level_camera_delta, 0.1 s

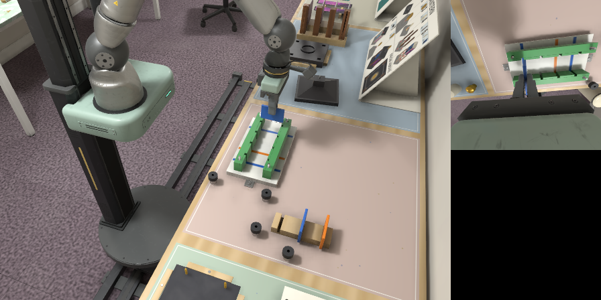R 122 649 813, 0 100 0, -38 0 -93, 5. Camera 754, -1 71 71, 100 2 0

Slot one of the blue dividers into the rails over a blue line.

R500508506500497500495
